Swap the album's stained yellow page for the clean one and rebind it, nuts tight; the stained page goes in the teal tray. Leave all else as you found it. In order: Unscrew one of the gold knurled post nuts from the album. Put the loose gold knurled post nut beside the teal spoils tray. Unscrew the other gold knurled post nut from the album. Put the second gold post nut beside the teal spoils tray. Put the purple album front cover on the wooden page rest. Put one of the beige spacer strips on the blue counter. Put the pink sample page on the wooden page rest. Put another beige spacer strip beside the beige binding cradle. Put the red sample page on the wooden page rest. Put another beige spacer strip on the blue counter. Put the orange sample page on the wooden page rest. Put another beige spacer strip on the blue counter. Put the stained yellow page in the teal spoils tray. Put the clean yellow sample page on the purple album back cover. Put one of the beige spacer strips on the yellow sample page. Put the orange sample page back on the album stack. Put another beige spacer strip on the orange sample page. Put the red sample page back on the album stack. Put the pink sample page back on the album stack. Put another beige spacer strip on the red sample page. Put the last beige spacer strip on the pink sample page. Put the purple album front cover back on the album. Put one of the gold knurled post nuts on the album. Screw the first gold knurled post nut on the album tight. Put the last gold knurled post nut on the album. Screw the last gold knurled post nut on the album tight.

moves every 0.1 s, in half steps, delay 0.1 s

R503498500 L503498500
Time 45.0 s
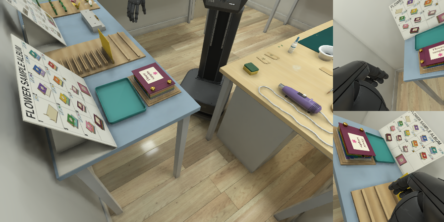C550 R467599485500600500460500409080t513490603i518589604m503590605r489590602l476588586e461565581 L553559437500600500541500591081t513510603i518411604m503410605r489410602l476412586e639514471

R503494500 L503494500
R503482500e499484498 L504484502e499486498
R501466502e499466498 L504466502e499468498
R503448503e499450498 L504448502e499452498
R503432503e500442497 L504434502e497444500
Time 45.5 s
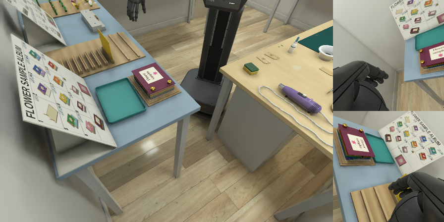C550 R467597485500600500460500409080t513490603i518589604m503590605r489590602l476588586e461563580 L553557437500600500541500591081t513510603i518411604m503410605r489410602l476412586e639513471

R504430502e500440497 L504432502e497442500
R503436500e500440497 L501436502e497442500
R503440500e500440497 L501440502e497442500
R503442500e500442497 L501442502e499444498
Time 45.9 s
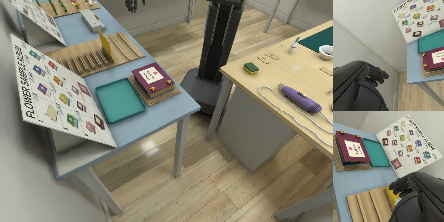C550 R467587486500600500460500409080t513490603i518589604m503590605r489590602l476588586e461554580 L554546437500600500540500591081t513510603i518411604m503410605r489410602l476412586e639503471

R503440500e500442497 L504442502e499444498
R504442502e499442498 L504442502e499444498
R503446503e500444500 L504446502e499444498
R501456502e500448500 L503458500e499448496
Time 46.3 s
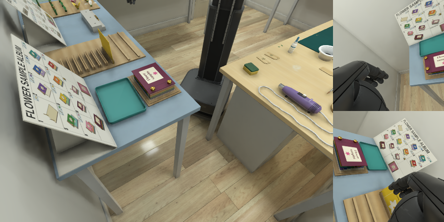C550 R467576485500600500460500409080t513490603i518589604m503590605r489590602l476588586e461542580 L553536437500600500541500591081t513510603i518411604m503410605r489410602l476412586e639492471

hold
hold
hold
hold
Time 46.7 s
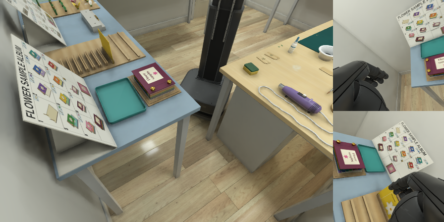C550 R467572486500600500460500409080t513490603i518589604m503590605r489590602l476588586e461538581 L553532437500600500541500591081t513510603i518411604m503410605r489410602l476412586e639488471

R504496502 L504496502
hold
hold
B502499498
B509498493
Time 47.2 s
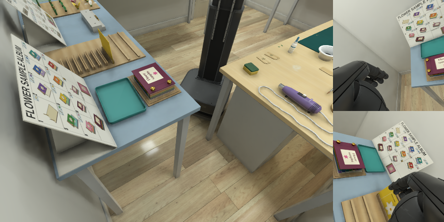C550 R467572486500600500460500409080t513490603i518589604m503590605r489590602l476588586e461538581 L553532437500600500541500591081t513510603i518411604m503410605r489410602l476412586e638488471

B518496485
B528493477
B536490470
B544488464
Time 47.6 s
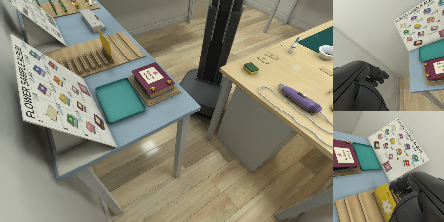C550 R458572485500600500455500411080t513490603i518589604m503590605r489590602l476588586e456538580 L542531433500600500545500589081t513510603i518411604m503410605r489410602l476412586e626488459

B549486459
B553485456
B556484454
B557484453
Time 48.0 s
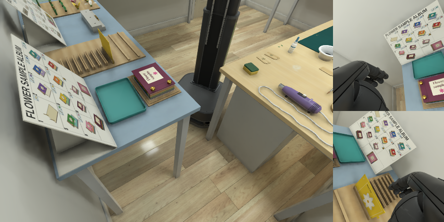C550 R438572485500600500446500416080t513490603i518589604m503590605r489590602l476588586e447538580 L516532423500600500554500584081t513510603i518411604m503410605r489410602l476412586e605488444

B555484454
B552485456
B548487460
B543489464
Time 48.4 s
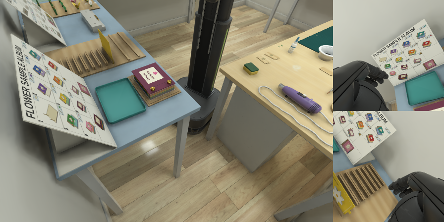C550 R410572489500600500434500425080t513490603i518589604m503590605r489590602l476588586e433538582 L478532416500600500566500575081t513510603i518411604m503410605r489410602l476412586e566487421

B535491471
B527493478
B517495486
B508498493
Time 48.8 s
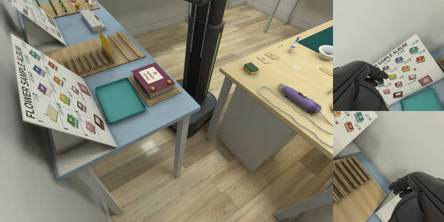C550 R397572492500600500428500430080t513490603i518589604m503590605r489590602l476588586e428538583 L459532415501600500572499570081t513510603i518411604m503410605r489410602l476412586e552487414

hold
hold
hold
hold
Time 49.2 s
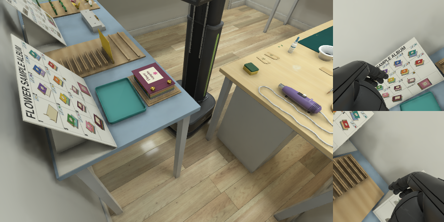C550 R396572493500600500427500431080t513490603i518589604m503590605r489590602l476588586e427538583 L457531415500600500573500569081t513510603i518411604m503410605r489410602l476412586e549487413

hold
hold
hold
hold
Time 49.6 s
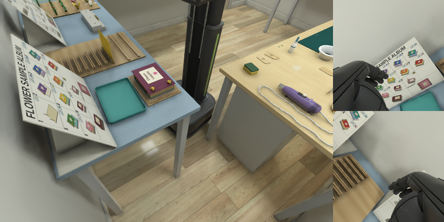C550 R395572493500600500427500431080t513490603i518589604m503590605r489590602l476588586e427538583 L456532415500600500573500569081t513510603i518411604m503410605r489410602l476412586e548488413

hold
Li501500500r500506501l500501500
Lm501500500r500528499l501515506
Li502500500r501552479l504541500
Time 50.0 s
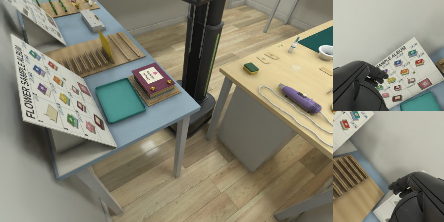C550 R395572493500600500427500431080t513490603i518589604m503590605r489590602l476588586e427538583 L456532415500600500573500569081t513510603i518411604m503410605r490411602l476413586e548488413

Lm502500500r502547457l506552478
Lr500525460l504536462
Lr500503477
Lr501500494l500500485
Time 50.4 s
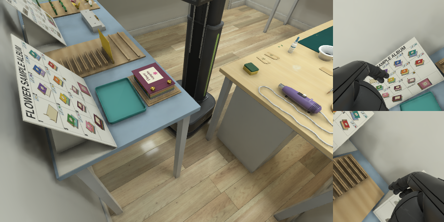C550 R395572493500600500427500431080t513490603i518589604m503590605r489590602l476588586e427538583 L456532415500600500573500569081t513510603i520411604m505410605r491467565l482467567e548488413

Lr501500498l501500496
Lr501500498
Rr500495501l500499500 Lr500500498l501500498
Ri501500500m501500500r500472498l501485506 Lr500500498
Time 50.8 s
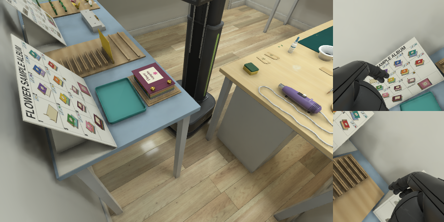C550 R395572493500600500427500431080t513490603i518589604m503590605r489589602l476587586e427538583 L456532415500600500573500569081t513511603i520411604m505410605r492466557l482468552e548488413

Ri502500500m502500500r501448478l504459500
Rr502454460l506448478 Ll500500499
Rr501476459l504464462
Rr501494478l502487468
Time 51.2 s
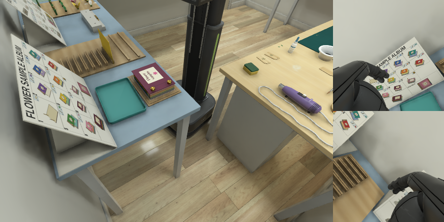C550 R395572493500600500427500431080t513490603i520589604m505590605r491535572l482537576e427538583 L456532415500600500573500569081t513511603i520411604m505410605r492466556l482467551e548488413

Rl500500485
Rr500500498l500500494
R519506489500496500500r500501496l500500497 L515518493500504500500
R553518463500486500500r500501497 L536554477500514500500
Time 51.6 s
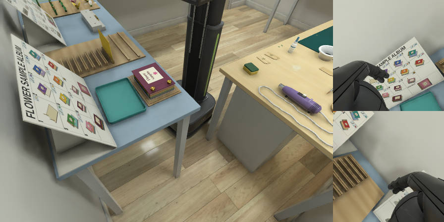C550 R395572493500600500427500431080t513489603i520589604m505590605r492533558l482532552e427538583 L456532415500600500573500569081t513511603i520411604m505410605r492466556l482467551e548488413

R584532439500476500500 L558592461500524500500
R607538422500468500500 L575616449500530500500e576560432
R615542416500466500500 L581624447500532500500e583570434
R616544417500466500500 L583628450500532500500e584578439
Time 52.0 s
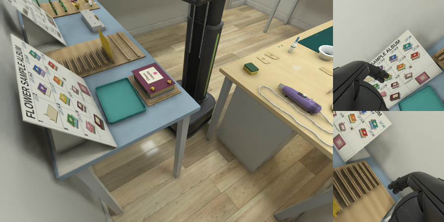C550 R408577484500600500437500423080t513489603i520589604m505590605r492534556l482532550e424537579 L465546409500600499581500559081t513511603i520411604m506410605r492466556l482467551e556493406

R616544420500466500500 L580626453500532500500e586602435
R616546420499466498500 L580628453503532500500e587620439
R617546419499464498500e466480392 L579628451503532500500e591630449
R617546416499464498500e471484383 L581628450502532499500e591634462
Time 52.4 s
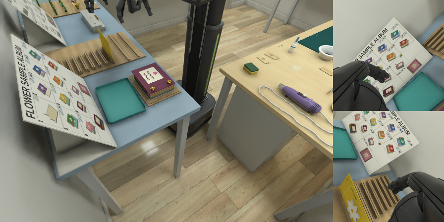C550 R426584471500600501452500412080t513489603i520589604m505590605r492534556l482532550e419533566 L477566401500600500590500544081t513511603i520411604m506410605r492466556l482467551e570508396

R617544416499464498500 L582628448500532500500e591624480
R617544419499466498500 L581628450500532500500e587616494
R617544419499466498500 L581626450500532500500
R617544419499466498500 L581626450498532501500
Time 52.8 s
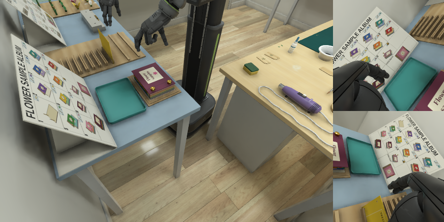C550 R444592457500600501470500405080t513489603i520589604m505590605r492534556l482532550e415531547 L490587393500600501596500527081t513511603i520411604m506410605r492466556l482467551e585529391

R616544417499466498500 L569608457498528501500e554566514
R614546418499466498500 L548572473
R598540430497470500500
R565526455497480500500e519516423 L509510498
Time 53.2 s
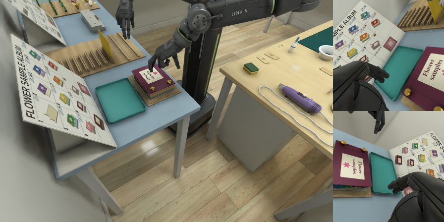C550 R463599444500600501488501401080t513489603i520589604m505590605r492534556l482532550e415534524 L500603386499600500599501513081t513511603i520411604m506410605r492466556l482467551e595540393

R533510480
hold
hold
hold
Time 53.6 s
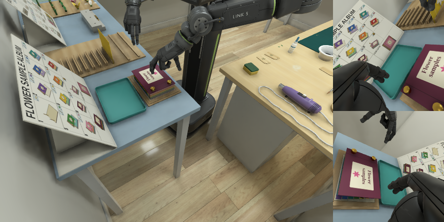C550 R469601440500600500495500400080t513489603i520589604m505590605r492534556l482532550e418536514 L501604386499600500599501512081t513511603i520411604m506410605r492466556l482467551e596542394

hold
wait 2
R498498504 L500496506
hold
hold
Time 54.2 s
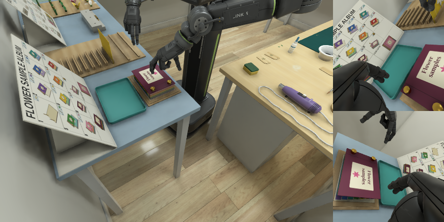C550 R469601439500600500495500400080t513489603i520589604m505590605r492534556l482532550e418536514 L501604386499600500599501512081t513511603i520411604m506410605r492466556l482467551e596542394

hold
R508492494477478509500t500502501i500495501m500498500 L505494515491532502500t500498501i500505501m500502500
R514484486454458520500t500507501i500490501m500492500 L506490526484562506500t500493501i500510501m500508500
R521478482437440530500t500511501i500486501m500488500 L505492530480588507500t500489501i500514501m500512500
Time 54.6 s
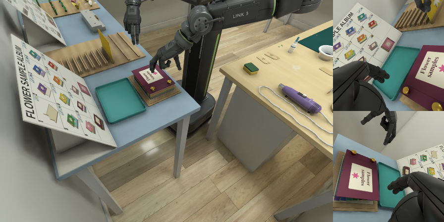C550 R469601438498600494500494400080t513491604i520585605m505588605r492534556l482532550e418536515 L501604387499600498600501505081t513509604i520415605m506412605r492466556l482467551e596542394

R524476482430434536500t500513501i500488500m500488500 L499498527481598506500t500487500i500512500m500512500
R527478485430432538500t500512500i500489500m500488500 L489512518487602500500t500488500i500511500m500512500
R525480486431432543500t500511500i500489500m500488500 L481522508492604497500t500488500i500511500m500512500e424492470
R525484489434432546500t500511500i500489500m500488500 L472532501498604491500t500486500i500511500m500512500
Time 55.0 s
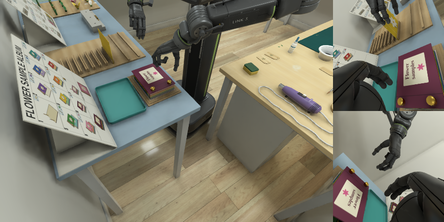C550 R472597434489589456538463415052t513506605i520569606m505573605r492534556l482532550e415544521 L500604390494599490588500453052t513494604i520431606m506428605r492466556l482467551e594542393

R526486491435432550500t500511500i500488500m500488500 L468538496499606490500t500488500i500505500m500512500
R526492494438432553500t500510500i500494500m500488500 L462542493504606489500t500496500i500506500m500505500
R525496495440432559500t500510500i500494500m500495500 L461546491505604488500t500497500m500504500
R523500496441434563500t500504500m500495500e504544517 L458550488508604488500i500502500e338528491
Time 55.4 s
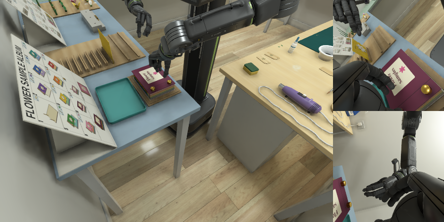C550 R477593430491561421579456457024t513520605i520557606m505557605r492534556l482532550e415557529 L495612388496600495542497409030t513483605i520441606m506439605r492466556l482467551e571544386

R520504499444438566500t500504500e511560519 L461550488508598488500t501488497i499506498m500507498r500500498l500500498e331518505
R518512500448440571500t500506498i500496499m500495499r500500499l500501499e514564514 L471536491506572492500t500499500i500501500m500501500r500500499l500500499e370508511
R516516500452442573500t500502500i500500499m500499500e516564510 Lt500501500i500499500r500500501
R516518500451444576500i500501500e513546497 L494504500500516497500t499504501r500500501l500500501
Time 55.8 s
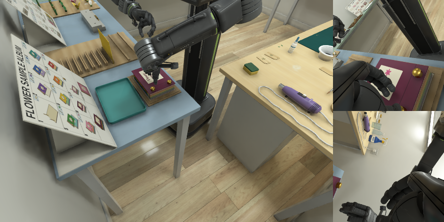C550 R480594429503533406599484498014t513526604i520553605m505553605r492534555l482533550e416565531 L489618387500600500499500400023t513478604i520443605m506442605r492467555l482467549e550546387

R514520498454446579500l501500500e510528487
R509526495455448580500m500501500e505508478
R503530492459452582500r500500501e501490467 L501500502
R499534493462454585500e498470460 L501500502
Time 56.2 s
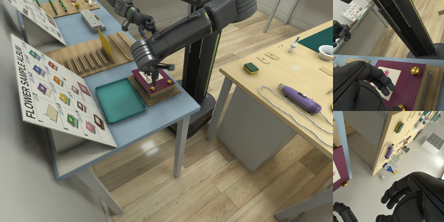C550 R482596429519515403594524523018t513524605i520555605m505554605r492534555l482533550e417568530 L489618387501600500497500400026t513480604i520442605m506442605r492467556l482467550e549546387

R496534493463456586500
R492536491464458591500
R491538489466462592500
R486540486470466594500
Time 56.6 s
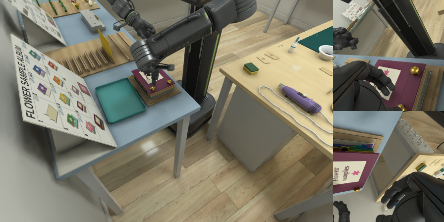C550 R482602427538508408564570532018t513524605i520555605m505554605r492534556l482533550e417563524 L489618387501600500497500400026t513480604i520442605m506442605r492467556l482467550e549546387

R483540486471468596500
R481540484472470597500
R481536484474474593500
R485524489479482568500
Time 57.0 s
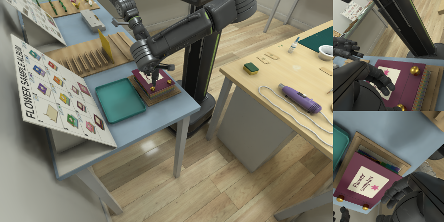C550 R480610424549517415507597523018t513524605i520555605m505554605r492534556l482533550e418551512 L489618386501600500497500400026t513480604i520442605m506442605r492467556l482467550e549546387

R491510492488492539500
hold
hold
hold
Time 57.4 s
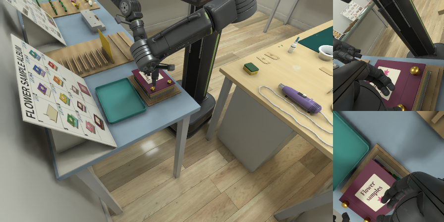C550 R478612423549521416489598518018t513524605i520555605m505554605r492534556l482533550e419551510 L489618387501600500497500400026t513480604i520442605m506442605r492467556l482467550e549546387

hold
R513510476 L498502501
R526520447 L494506500498498501500
R534528426 L490508498498496501500
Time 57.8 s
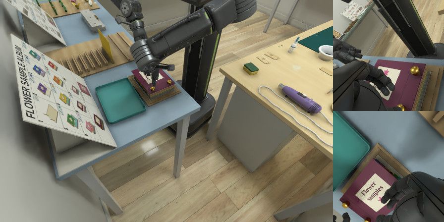C550 R480613420549521415489598518018t513524605i520555605m505554605r492534556l482533550e421553507 L489619387501600500497500400026t513480604i520442605m506442605r492467556l482467550e548546387

R536530422 L490510495
R531530434e542520435 L490508495501496502500
R524528451 L490508498501496502500
R515526469
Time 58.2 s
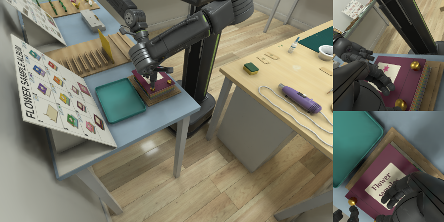C550 R485618408549521416489598518018t513524605i520555605m505554605r492534556l482533550e427556496 L487621385500600500499500400026t513480604i520442605m506442605r492467556l482467550e547547387

R508524485 L496502501498498501500
R503518495
hold
hold
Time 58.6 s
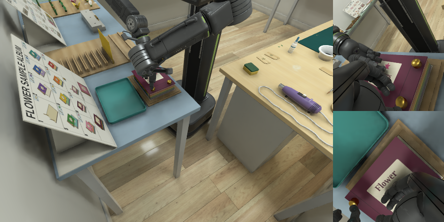C550 R486621406549521416489598518016t513524605i520555605m505552605r492534556l482533550e429558494 L487621385499600500500500400026t513480604i520442605m506442605r492467556l482467550e546548388

Rm500504501
Rm500505501
Rm500506501
R501504502497500500500m501507501
Rm501508501
Rm501509502
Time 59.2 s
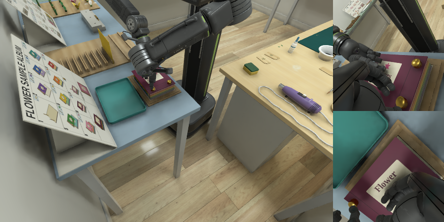C550 R486621406549522416489598519016t513524605i520555605m505550604r492534556l482533550e429558494 L487621385499600500500500400026t513480604i520442605m506442605r492467556l482467550e546548388

Rm500510502
hold
Rm500510501
Rm500510501
Rm500511501
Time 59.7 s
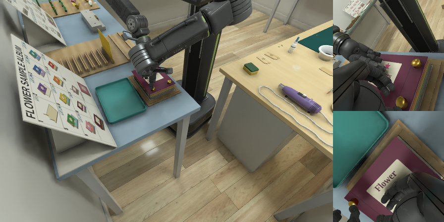C550 R486621406549522416489598519016t513524605i520555605m505552605r492534556l482533550e429558494 L487621385499600500500500400026t513480604i520442605m506442605r492467556l482467550e546548388

hold
Rm501512502
hold
hold
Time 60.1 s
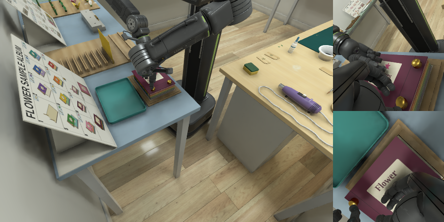C550 R486621406549522416489598519017t513524605i520555605m505553605r492534556l482533550e429558494 L487621385499600500500500400026t512480604i520442605m506442605r492467556l482467550e546548388

Rm500512501
hold
hold
hold
hold
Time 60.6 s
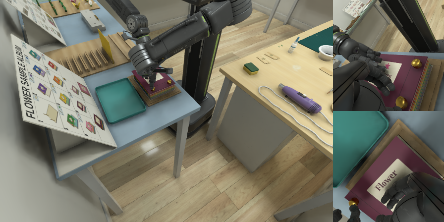C550 R486621406549522416489598519018t513524605i520555605m505554605r492534556l482533550e430558494 L487621385499600500500500400026t513480604i520442605m506442605r492467556l482467550e546548388

hold
hold
Rm501512501
hold
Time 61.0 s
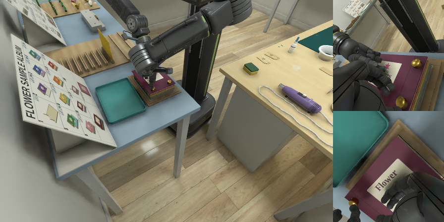C550 R486621406549522416489598519018t513524605i520555605m505554605r492534556l482533550e429558494 L487621385499600500500500400026t513480604i520442605m506442605r492467556l482467550e546548388

hold
hold
Rm500512501
hold
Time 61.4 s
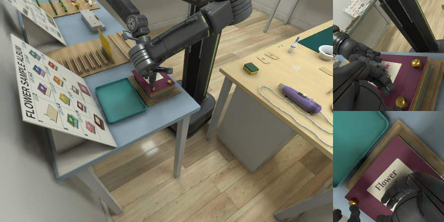C550 R486621406549522416489598519018t513524605i520555605m506554605r492534556l482533550e430558494 L487621385499600500500500400026t513480604i520442605m506442605r492467556l482467550e546548388

hold
hold
hold
hold
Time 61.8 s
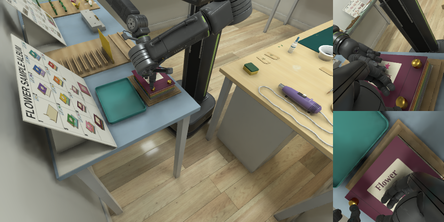C550 R486621406549522416489598519018t513524605i520555605m505554605r492534556l482533550e430558494 L487621385499600500500500400026t513480604i520442605m506442605r492467556l482467550e546548388

hold
hold
hold
hold
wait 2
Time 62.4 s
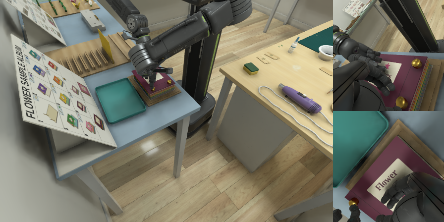C550 R486621406549522416489598519018t513524605i520555605m505555605r492534556l482533550e430558494 L487621385499600500500500400026t513480604i520442605m506442605r492467556l482467550e546548388

hold
hold
hold
hold
hold
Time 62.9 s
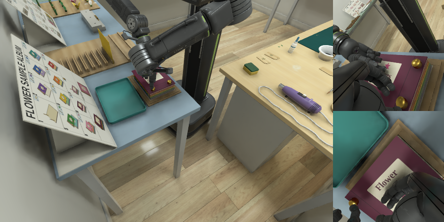C550 R486621406549522416489598519018t513524605i520555605m505555605r492534556l482533550e430558494 L487621385499600500500500400026t513480604i520442605m506442605r492467556l482467550e546548388

hold
Rm500512502
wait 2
Rm501510501
hold
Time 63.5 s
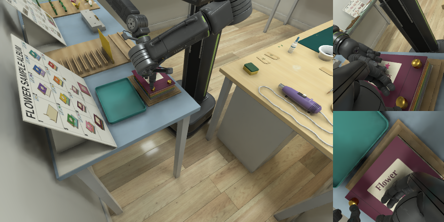C550 R486621406549522416489598519019t513524605i520555605m505556606r492534556l482533550e429558494 L487621385499600500500500400026t513480604i520442605m506442605r492467556l482467550e546548388

Rm501509500
hold
hold
hold
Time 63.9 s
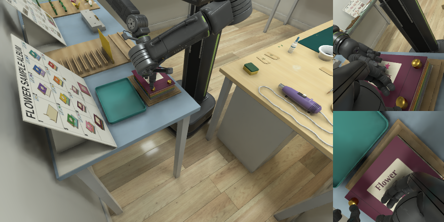C550 R486621406549522416489598519018t513524605i520555605m506555605r492534556l482533550e430558494 L487621385499600500500500400026t513480604i520442605m506442605r492467556l482467550e546548388

Rm500510501
hold
hold
hold
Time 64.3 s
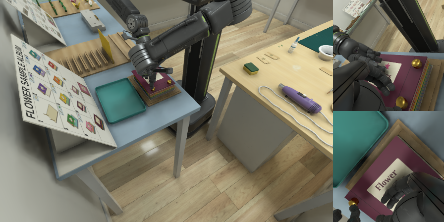C550 R486621406549522416489598519018t513524605i520555605m505555605r492534556l482533550e430558494 L487621385499600500500500400026t512480604i520442605m506442605r492467556l482467550e546548388

hold
Rm500510501
hold
hold
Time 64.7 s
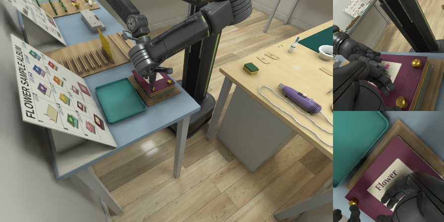C550 R486621406549522416489598519018t513524605i520555605m505555605r492534556l482533550e430558494 L487621385499600500500500400026t513480604i520442605m506442605r492467556l482467550e546548388

hold
hold
hold
L501516502
